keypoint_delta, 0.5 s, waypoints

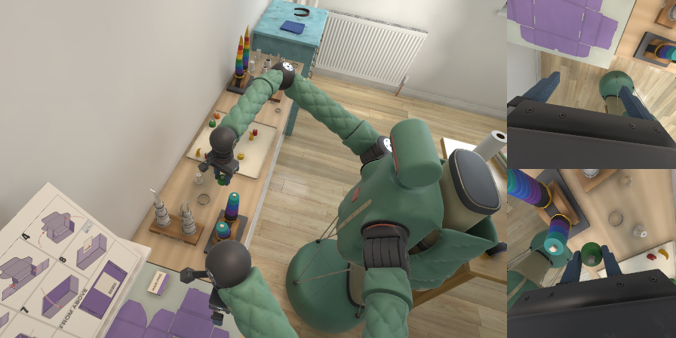R -29 877 664, 1 100 0, -83 0 56, 36. L 7 753 212, 0 100 0, 23 0 97, 110. Base. Camera 1102, 8 77 63, 100 -10 0

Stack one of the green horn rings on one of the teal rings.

R509475362496499517501499483 L500500500 B500500500
